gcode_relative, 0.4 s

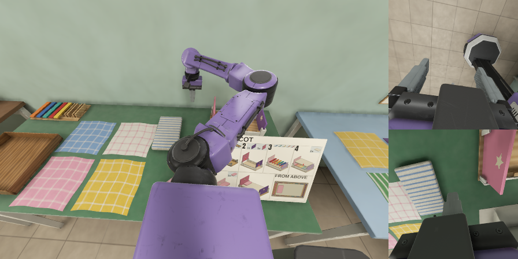R 109 -721 223, 0 0 -100, -100 0 0, 0. L 268 471 352, 0 0 -100, 0 -100 0, 94. Base. Head -86 48. Camera 54 -79 688, 5 -67 -74, -100 -7 0

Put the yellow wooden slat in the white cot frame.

M100 (base) 29.9 0.0 0.0
